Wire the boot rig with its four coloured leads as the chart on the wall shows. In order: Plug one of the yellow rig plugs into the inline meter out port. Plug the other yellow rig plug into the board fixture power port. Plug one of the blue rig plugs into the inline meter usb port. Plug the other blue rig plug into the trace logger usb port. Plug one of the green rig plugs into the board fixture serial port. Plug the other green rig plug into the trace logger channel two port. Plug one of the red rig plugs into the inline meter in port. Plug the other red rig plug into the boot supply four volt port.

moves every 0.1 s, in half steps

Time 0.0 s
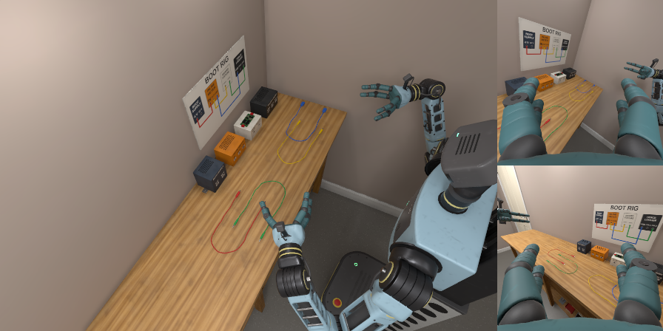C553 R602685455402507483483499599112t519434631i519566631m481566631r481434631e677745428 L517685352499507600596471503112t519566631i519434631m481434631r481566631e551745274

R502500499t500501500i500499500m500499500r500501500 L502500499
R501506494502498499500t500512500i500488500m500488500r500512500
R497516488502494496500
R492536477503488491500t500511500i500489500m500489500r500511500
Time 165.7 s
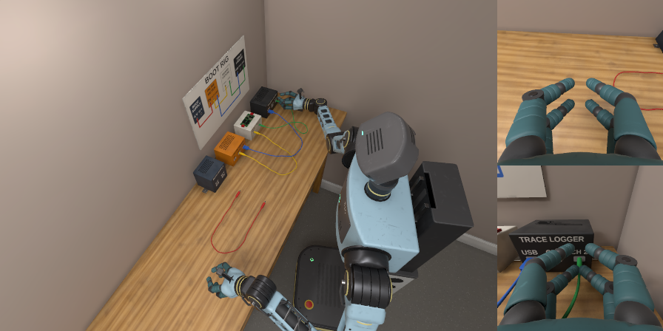C553 R526764557412511547547500588014t519485631i519515631m481505630r481492630e581743457 L457745317429561534543500590015t519516631i519485631m481484631r481516631e551747260

R498502498
R502502498
R503500495
R503500495
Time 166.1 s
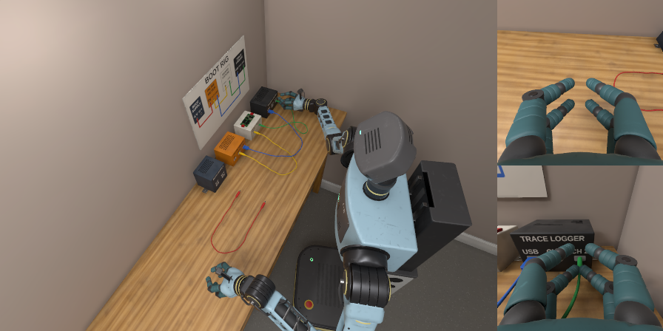C553 R526764557412511547547500588014t519485631i519515631m481505630r481492631e581744456 L456745317429561534543500590015t519516631i519485631m481484631r481516631e551747260

hold
R502500498
Rm500492497
hold
Rt500499500i500501500m500510501r500491500
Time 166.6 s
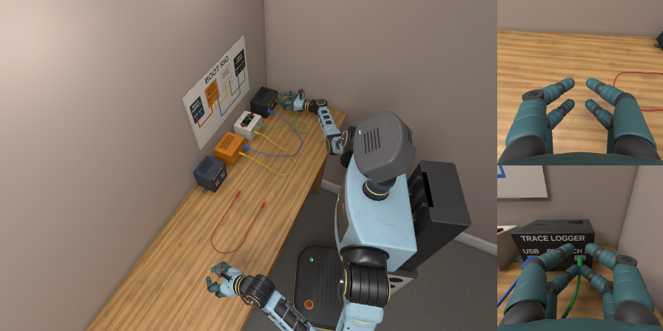C553 R527764556412510547547500588014t519485631i519515631m481505630r481492631e582744456 L456745317429561534543500590015t519516631i519485631m481484631r481516631e551747260

Rm500514501r500489500
Rm500515501r500488500
Rm500508500r500494500
Rm500501500r500499500
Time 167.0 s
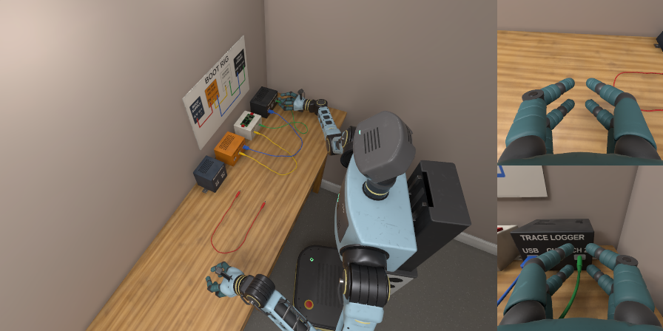C553 R527765556412510547547500588016t519484631i519516631m481519631r481482631e582744456 L456745318429561534543500590015t519516631i519485631m481484631r481516631e551747260

Rm500497500r500502500
hold
hold
Rr500501500
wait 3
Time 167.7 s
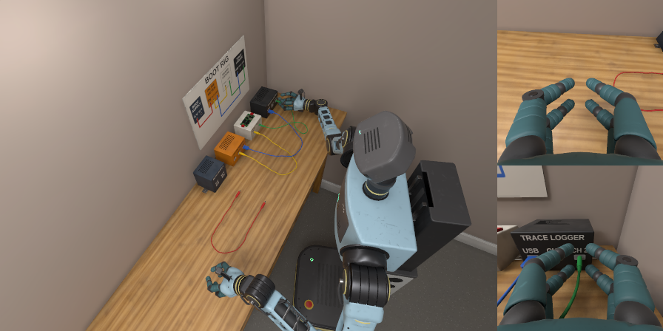C553 R527765556412510547547500588016t519484631i519516631m481516631r481484631e582744456 L456745318429561534543500590015t519516631i519485631m481484631r481516631e551747259

hold
hold
R501496496
hold
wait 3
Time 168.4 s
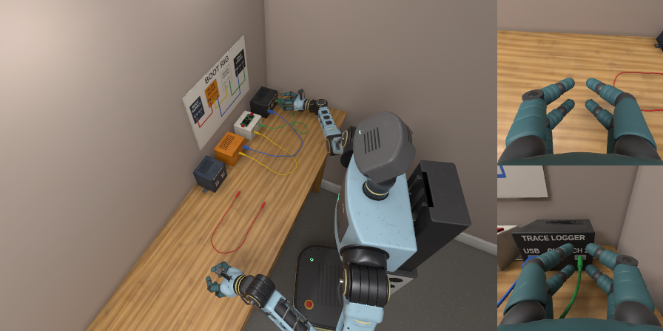C553 R527765556412510547547500588016t519484631i519516631m481516631r481484631e582744455 L456745318429561534543500590015t519516631i519485631m481484631r481516631e551747260

R505492495 L506500509500506500500
R510484488 L512500520500512500500
R514474473500498498500 L521502541498524498500
R511466456499494494500 L528502558498534498500
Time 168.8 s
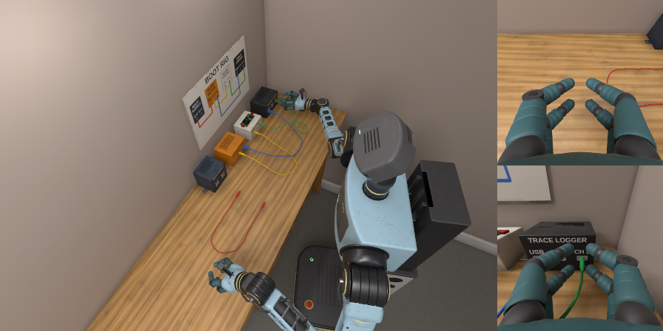C553 R528762553412512547547500588016t519484631i519516631m481516631r481484631e583746453 L459746323432562540551501586015t519516631i519485631m481484631r481516631e550747259

R499464435498490490500 L534502571496540499500
R489468421498486488500 L537504579498544498500
R477472409498482486500 L540504581498546498500
R469476402497480484500 L538504583498548498500
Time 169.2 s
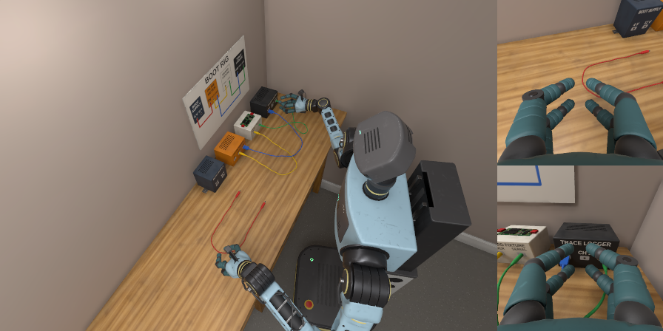C553 R526756539410520539540498592016t519484631i519516631m481516631r481484631e590751444 L465747337446564555572502569015t519516631i519485631m481484631r481516631e546746260

R464476394497480482500 L540502583496548499500
R462478391497478482500 L540504583496548499500
R459478389497476480500 L540504583498548498500
R459480387495476481500 L540502583498546498500
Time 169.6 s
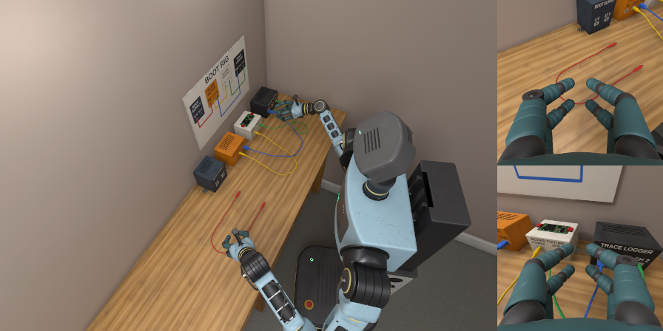C553 R519753520409531528528495596016t519484631i519516631m481516631r481484631e595754436 L472748353464566566589503546015t519516631i519485631m481484631r481516631e538746264

R456480384495476481500 L540502585497546496500
R456482382494476479500 L540504583497548496500
R454480380494476479500 L538506581498548498500
R453480378494474479500 L538506581498548498500
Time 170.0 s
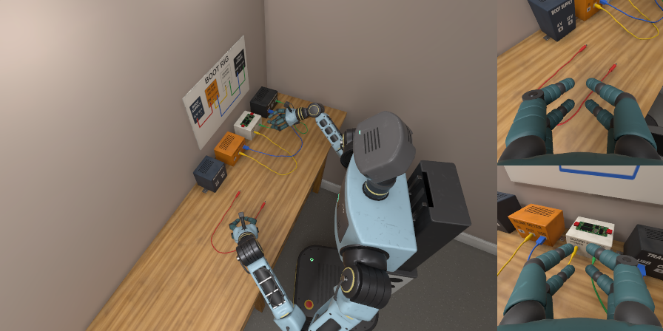C553 R510750499411544515514496599016t519484631i519516631m481516631r481484631e599754433 L480749368485568572598502519015t519516631i519485631m481484631r481516631e530746272

R453480376494474479500 L540506581498546498500
R453482378494474479500 L539506579500546498500
R454482382494476479500 L537508575502546498500
R457482390496478478500 L534512571502546498500
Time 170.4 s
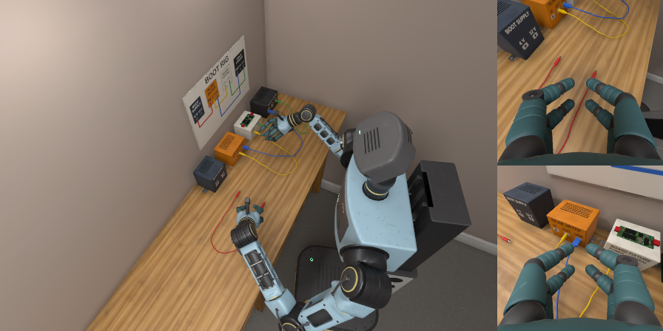C553 R502747478417556501499498600016t519484631i519516631m481516631r481484631e600754434 L487750382507568573600501490015t519516631i519485631m481484631r481516631e523745283

R467486410497482482500 L531518566504546497500
R477490435498486488500 L530524558506544497500
R488494464 L526532544512542496500
L519536531513538496500
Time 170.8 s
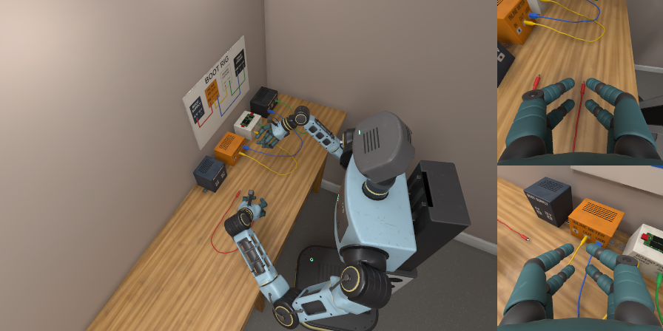C553 R498746467421561495492499600016t519484631i519516631m481516631r481484631e597753437 L492755392528565571593499464015t519516631i519485631m481484631r481516631e519743293

L511534516513530496500
L507526507510520496500
L504516501506510499500
hold
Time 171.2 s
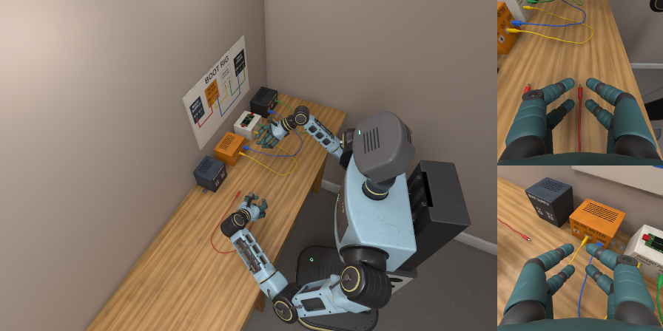C553 R498746467421561494492499600016t519484631i519516631m481516631r481484631e597753437 L493760394538560570588500453015t519516631i519485631m481484631r481516631e519743297

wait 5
L500498498
hold
hold
L502498498
hold
hold
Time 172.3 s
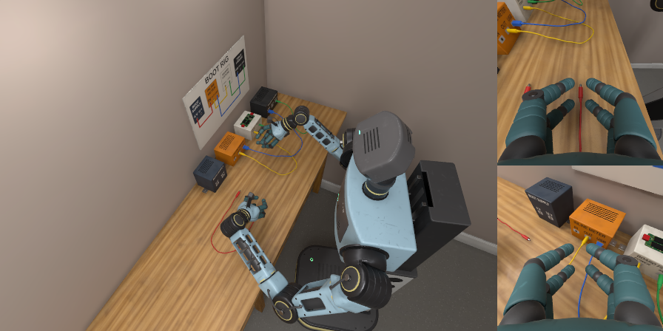C553 R498746467421561494492499600016t519484631i519516631m481516631r481484631e597753437 L493760394537561570588500453015t519516631i519485631m481484631r481516631e519743297

L502504498506500497500
L504510499511500494500
L504518501518500489500
L505526503526500486500
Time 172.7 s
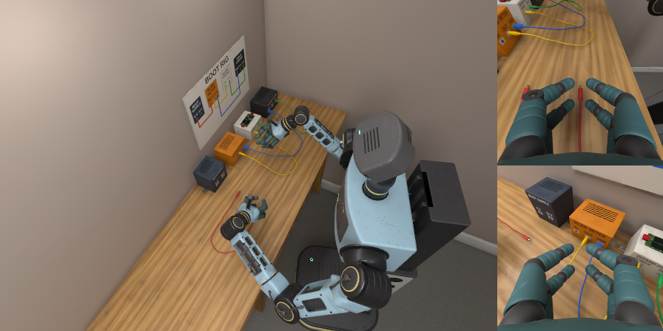C553 R498746467421561494492499600016t519484631i519516631m481516631r481484631e597753437 L493761395539555574588500453015t519516631i519485631m481484631r481516631e521745297

L507532505530500483500
L507534505532500483500
L507534505532498485500
L505536505528498485500
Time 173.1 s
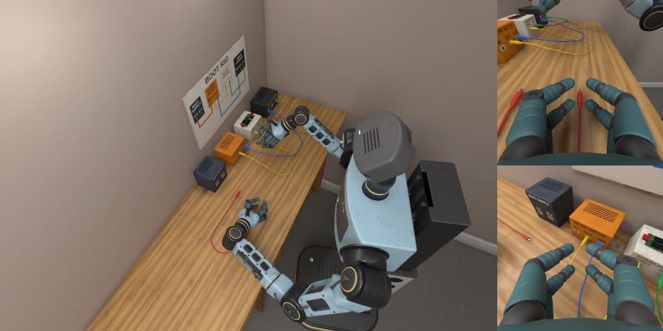C553 R498746467421561494492499600016t519484631i519516631m481516631r481484631e597753437 L494767396544536582588500452015t519516631i519485631m481484631r481516631e526749299

L507534505522498488500
L507530503515500491500
L504522501
L502514500
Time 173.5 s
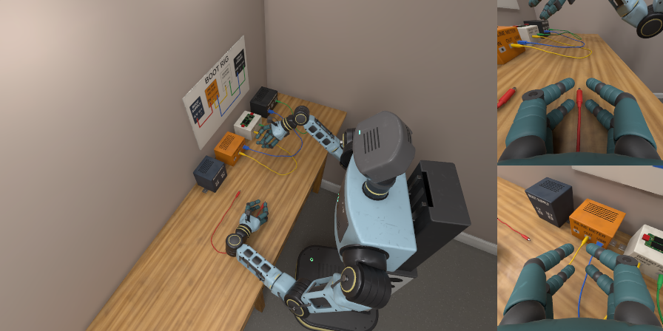C553 R498746467421561494492499600016t519484631i519516631m481516631r481484631e597753437 L495772397546524585588499453015t519516631i519485631m481484631r481516631e529750302

hold
hold
hold
Lt500495500i500504500m500505500r500496500
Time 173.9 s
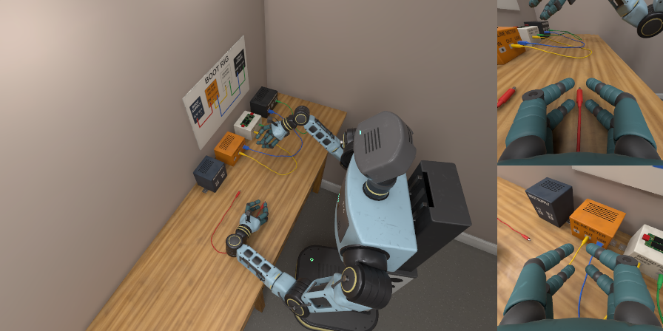C553 R498746467421561494492499600016t519484631i519516631m481516631r481484631e597753437 L495772397546523586588500453015t519516631i519485631m481484631r481516631e528750302

L502500500
Lt500495500m500505500r500495500
Lt500495500i500504501m500506500r500495500
Lt500495500i500504500m500506499r500495500
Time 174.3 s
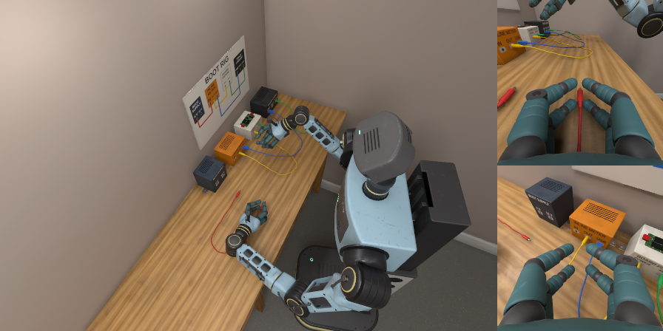C553 R498746467421561494492499600016t519484631i519516631m481516631r481484631e597753437 L495772397546524586588500453004t519509631i519489631m481488632r481512631e528750302

Lt500495500i500504500m500507499r500495500
Lt500496500i500505500m500507499r500495500
Lt500497500i500505500r500494500
Lt500496499i500504499m500506498r500494498
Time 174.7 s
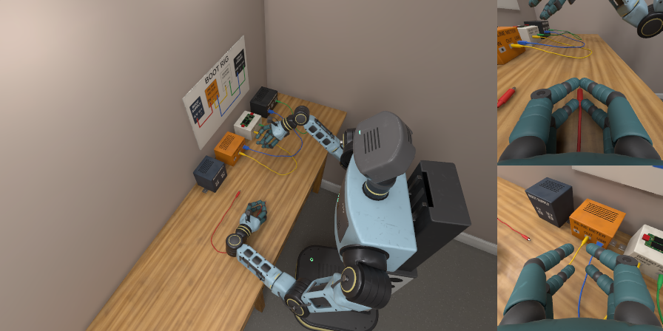C553 R498746467421561494492499600016t519484631i519516631m481516631r481484631e597753437 L495772397546524586588500453000t519506632i519492632m481491632r481508632e529750302

Lt500493497i500509496m500511495r500489495
Lt500492496i500510495
Lt500493497
Li500509496
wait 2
Lt500509499i500495499
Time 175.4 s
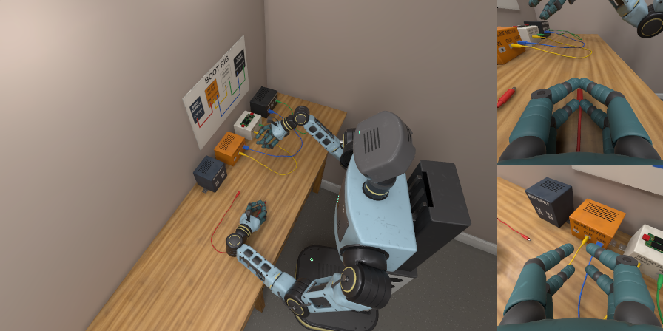C553 R498746467421561494492499600016t519484631i519516631m481516631r481484631e597753437 L495772397546524586588500453000t519504631i519493631m481492632r481507631e529750302

hold
Lt500510500i500494500
Li500494501
hold
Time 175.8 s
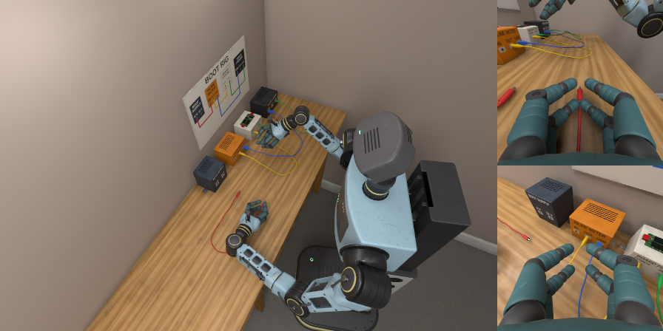C553 R498746467421561494492499600016t519484631i519516631m481516631r481484631e597753437 L495772397546524586588500453011t519514631i519487631m481492632r481507631e529750302

hold
hold
Li500499500
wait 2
L501490496
L501478496
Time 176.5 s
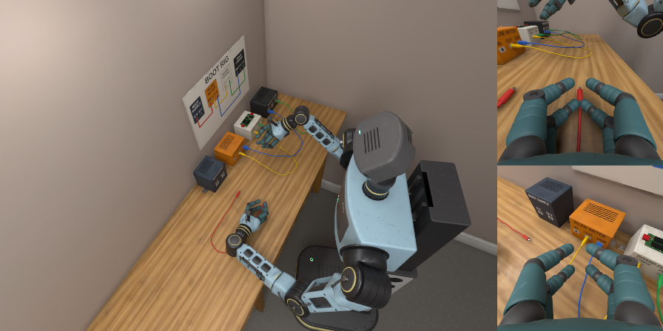C553 R498746467421561494492499600016t519484631i519516631m481516631r481484631e597753437 L495772397546524586588499453015t519515631i519485631m481492632r481507631e529750302

L500458498498494500500
L502444498496488503500
L504442499492476503500
L506446499490468502500
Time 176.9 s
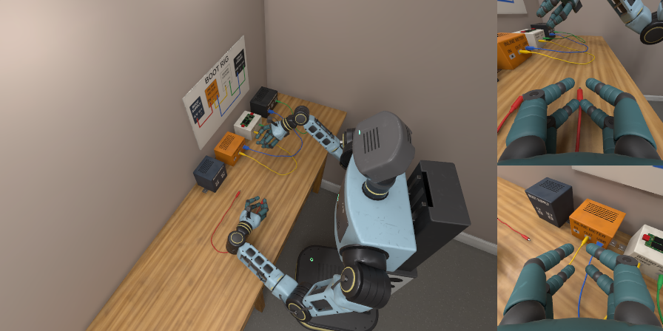C553 R498746467421561494492499600016t519484631i519516631m481516631r481484631e597753437 L495764397540527588591499459015t519515631i519485631m481492631r481507631e530751298

L506456499488462502500
L506466499486458502500
L506474501486456502500
L506478501486456502500
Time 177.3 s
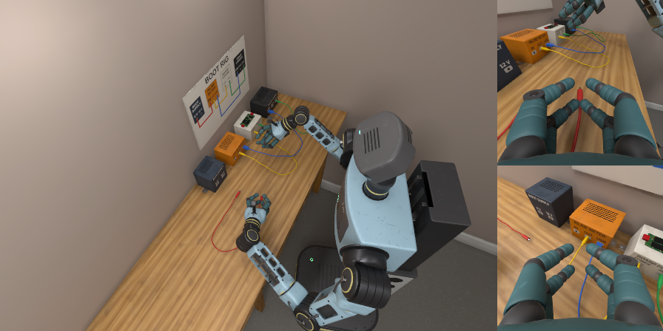C553 R498746467421561494492499600016t519484631i519516631m481516631r481484631e597753437 L495758398516536592599498483015t519515631i519485631m481492631r481507631e536754291

L504480501488458502500
L504480501488460502500
L504484501490468502500
L502488500494478501500
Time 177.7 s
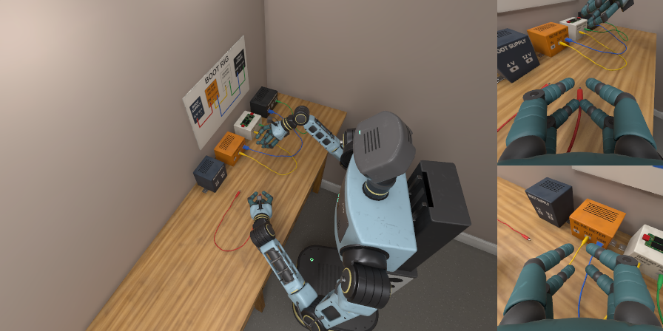C553 R498746467421561494492499600016t519484631i519516631m481516631r481484631e597753437 L495755398493543590600499508015t519515631i519484631m481492631r481507631e542755290

L502494498496488501500
hold
L502500498500498502500
hold
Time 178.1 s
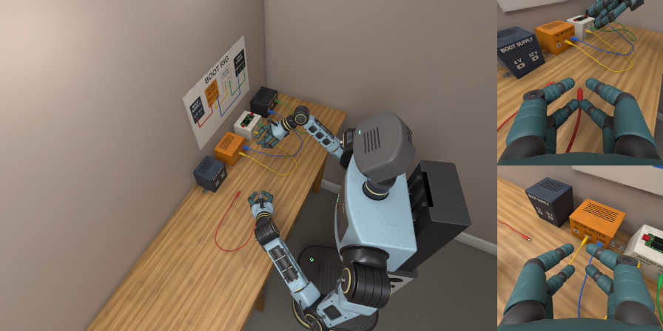C553 R498746467421561494492499600016t519484631i519516631m481516631r481484631e597753437 L495754398488544589599499513015t519515631i519484631m481492631r481507631e543756291

hold
hold
L501498496
L499498494 B500499500
L499498494 B499498500
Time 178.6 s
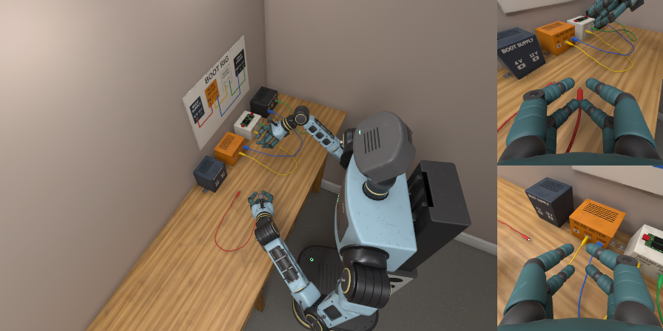C553 R498746467421561494492499600016t519484631i519516631m481516631r481484631e597753438 L495754398488544589599500513015t519515631i519484631m481492631r481507631e543756291

L497500492 B499497500
L498500490 B499496500
L496498488 B498495500
L494498487 B498494500
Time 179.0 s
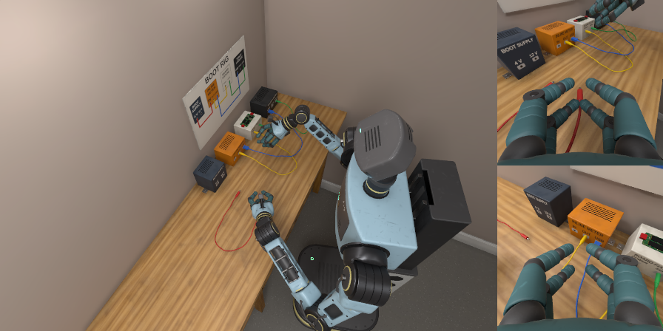C553 R499746468421561494492499600016t519484631i519516631m481516631r481484631e598753439 L495754398488544589599500513015t519515631i519484631m481492631r481507631e544756291

L493498485 B498494500
L493500483 B498493500
L493500481 B498492500
L492500479 B497492500
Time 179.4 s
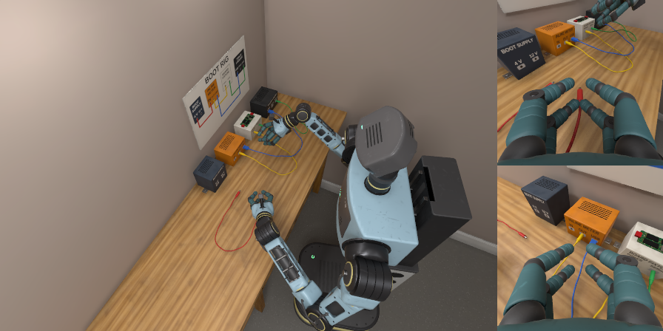C553 R500746471421561494492499600016t519484631i519516631m481516631r481484631e599753442 L495754398488544589599500513015t519515631i519484631m481492631r481507631e545756292

L490498477 B497491500
L490498475 B497490500
L490498475 B497490500
L488500474 B496489499
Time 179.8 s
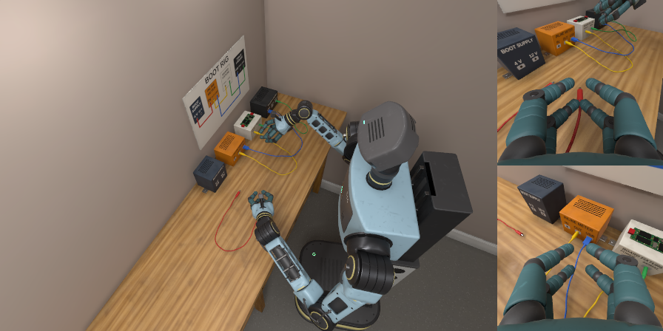C553 R502746475421561494492499600016t519484631i519516631m481516631r481484631e601753446 L495754399488544589599500513015t519515631i519484631m481492631r481507631e547755293

L487500472 B496488499
L487500470 B496488500
L487498470 B496488500
L484498466 B496487500
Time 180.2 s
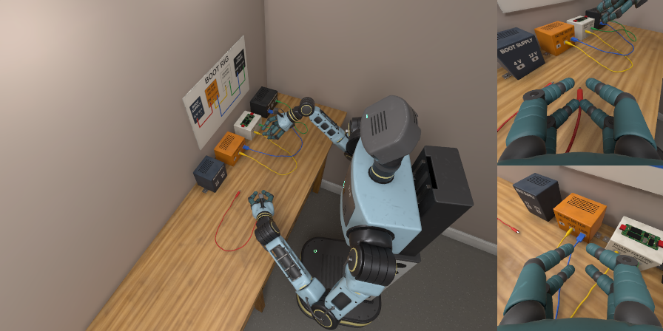C553 R505746480421561494492499600016t519484631i519516631m481516631r481484631e604753451 L495754399488544589599500513015t519515631i519484631m481492631r481507631e549754294

L484498466 B495486500
L484500466 B495486500
L484500466 B495485500
L484500464 B495485500
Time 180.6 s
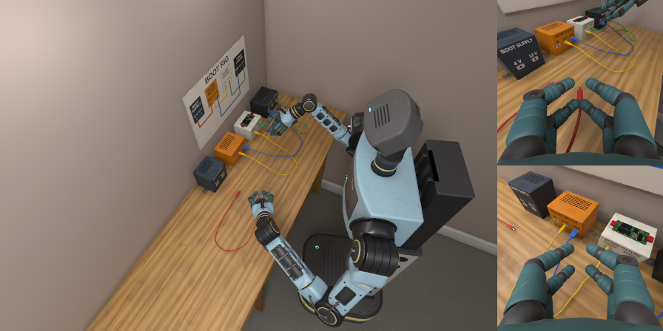C553 R508746486421561494492499600016t519484631i519516631m481516631r481484631e607753457 L495754398488544589599500513015t519515631i519485631m481492631r481507631e552753296

L482500465 B495485500
L482498463 B495485500
L482498463 B495484500
L482500463 B495484500
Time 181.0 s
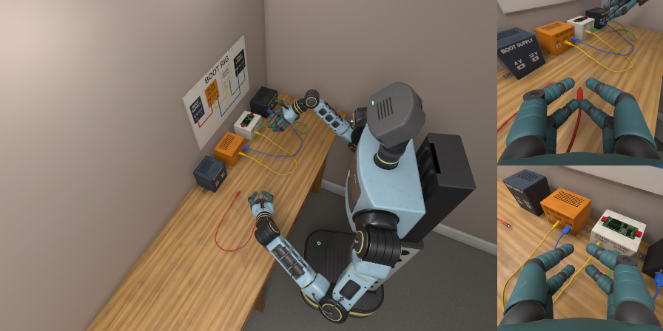C553 R512746492421561494492499600016t519484631i519516631m481516631r481484631e611753463 L495754398488544589599500513015t519515631i519484631m481492631r481507631e555751299

L482500463 B495484499
L481500461 B495484499
L481498461 B495484500
L481498461 B495484500
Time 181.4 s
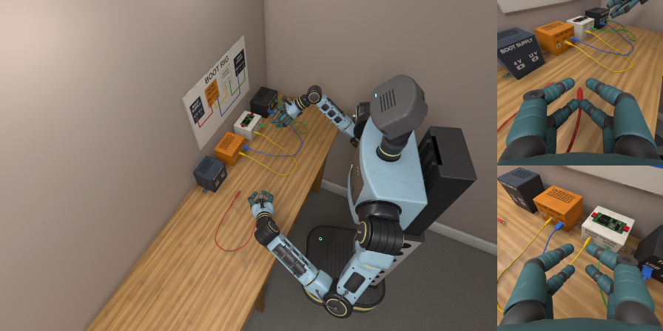C553 R515746499421561494492499600016t519484631i519516631m481516631r481484631e614753470 L495754398488544589599500513015t519515631i519485631m481492631r481507631e558750302

L481498461 B494483500
L481500461 B494483500
L483500462 B495484500
L481498463 B495485500
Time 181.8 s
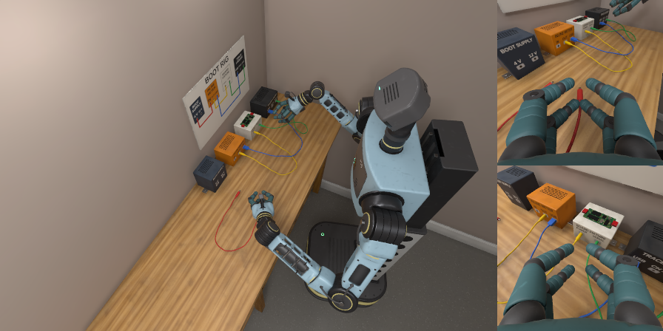C553 R519746506421561494492499600016t519484631i519516631m481516631r481484631e618753476 L495754398488544589599500513015t519515631i519485631m481492631r481507631e562748306

L481500463 B495485500
L481500463 B495484500
L484498464 B495484500
L484498466 B495485499
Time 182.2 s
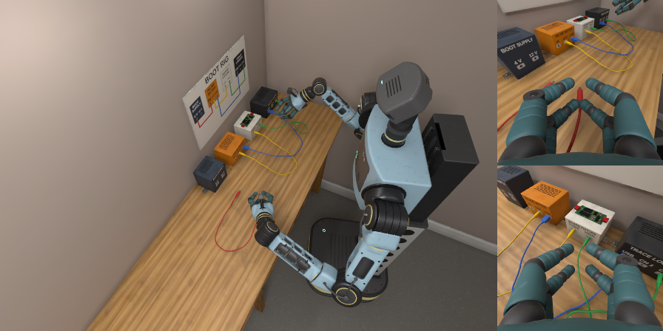C553 R523746512421561494492499600016t519484631i519516631m481516631r481484631e622753483 L495754398488544589599500513015t519515631i519485631m481492631r481507631e565747310

L484498464500498500500 B495486499
L484500464 B495486500
L484500466 B496486500
L485500470 B496487500
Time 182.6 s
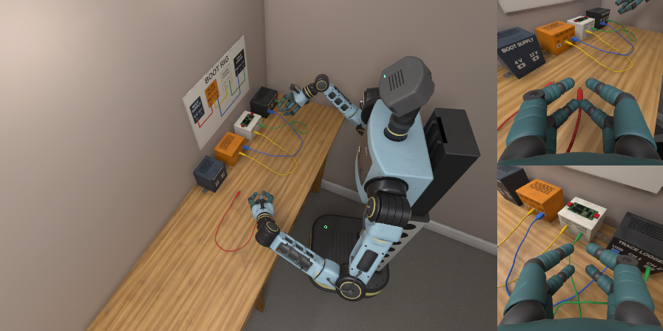C553 R526746518421561494492499600016t519484631i519516631m481516631r481484631e625753488 L495754398488544589599500514015t519515631i519484631m481492631r481507631e568746314

L485498470 B496488500
L487498470 B496488500
L487498470 B496488500
L487498474 B496489500
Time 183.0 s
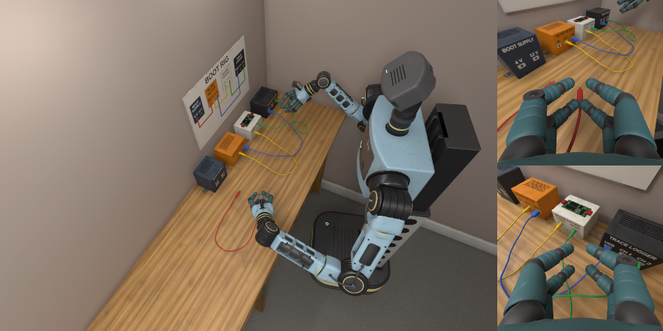C553 R529746523421561494492499600016t519484631i519516631m481516631r481484631e628753493 L495754398488544589599500513015t519515631i519484631m481492631r481507631e570745317

L488500476 B497490500
L490500477 B497490500
L490500477 B497491500
L492498479 B497492500
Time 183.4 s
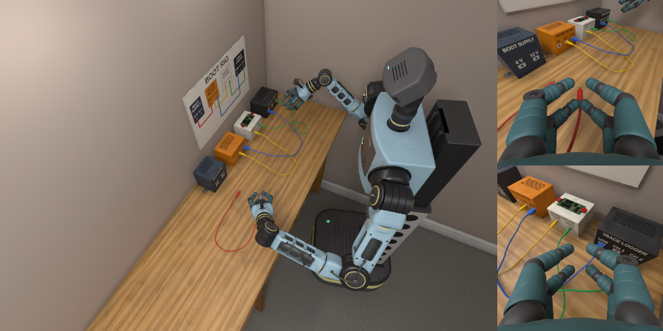C553 R531746527421561494492499600016t519484631i519516631m481516631r481484631e630753497 L495754398488544589599500514015t519515631i519484631m481492631r481507631e571744320

L493498481 B498493500
L493500483 B498493500
L493500485 B498494500
L496498487 B498495500
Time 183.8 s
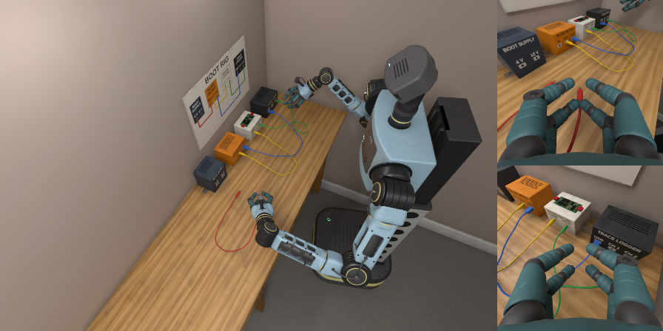C553 R532746530421561494492499600016t519484631i519516631m481516631r481484631e631753500 L495754397488544589599500514015t519515631i519484631m481492631r481507631e572743323

L496498489 B499496500
L496500490 B499496500
L497500492 B499497500
B499498500
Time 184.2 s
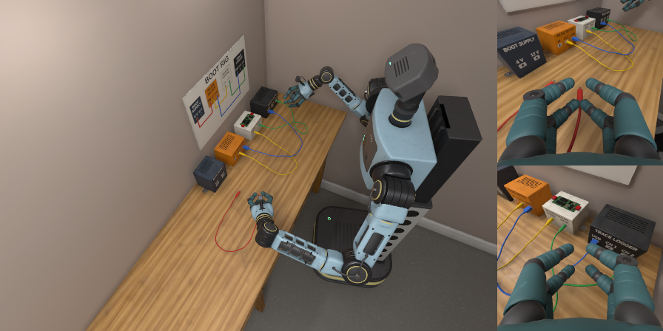C553 R533746531421561494492499600016t519484631i519516631m481516631r481484631e632753502 L495754397488544589599500514015t519515631i519484631m481492631r481507631e573743324

L501498496
hold
hold
hold
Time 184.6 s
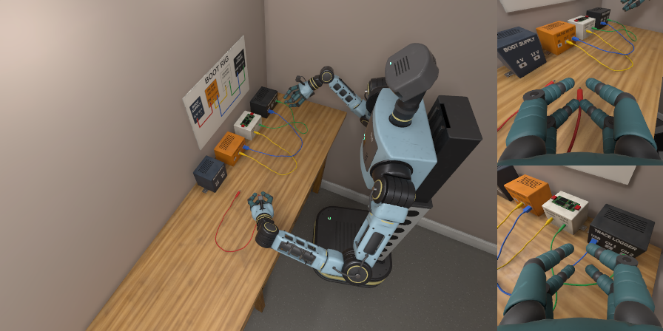C553 R533746532421561494492499600016t519484631i519516631m481516631r481484631e632753502 L495754397488544589599500514015t519515631i519484631m481492631r481507631e573743324

hold
hold
Le494482479
Le488458455
Le482440442
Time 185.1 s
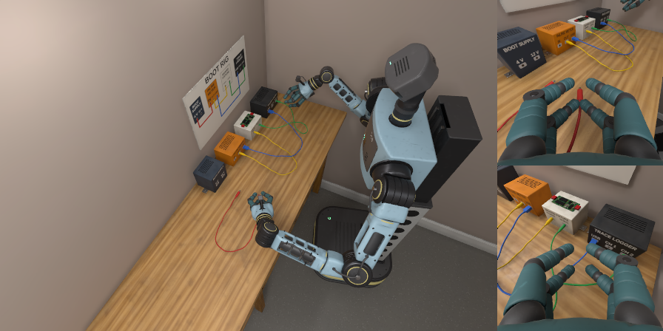C553 R533746532421561494492499600016t519484631i519516631m481516631r481484631e632753502 L495754397488544589599500514015t519515631i519484631m481492631r481507631e572740321

Le480432443
Le477430449
L500500502500498500500e481442463
L498500513500492500500e489468482
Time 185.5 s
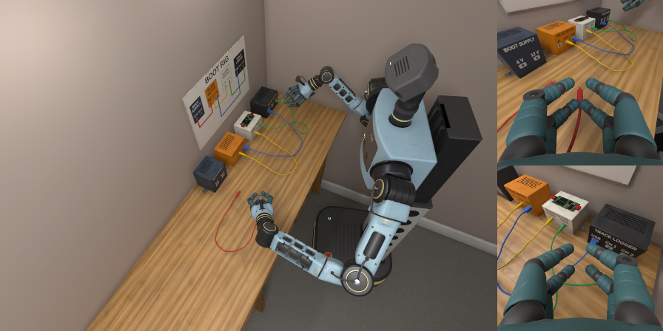C553 R533746531421561494492499600016t519484631i519516631m481516631r481484631e632753502 L495754397488544589599500514015t519515631i519484631m481492631r481507631e569728311

L493500532500484500500e493490497
L489500553502474502500
L486500571502466502500
L484502584502460502500
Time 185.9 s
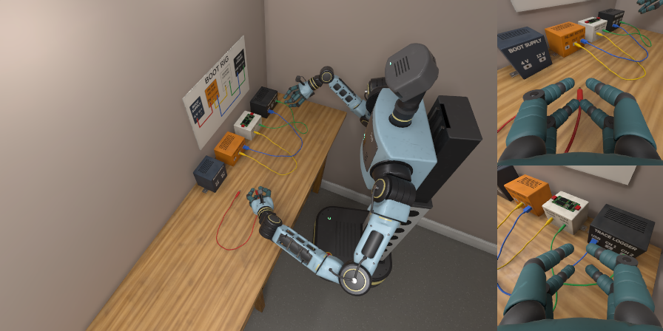C553 R533746531421561494492499600016t519484631i519516631m481516631r481484631e632753502 L492755405476544587596500527015t519515631i519484631m481492631r481507631e567727312

L483500590503458504500
L486500594505458503500
L490500595507458505500
L492502597507456505500
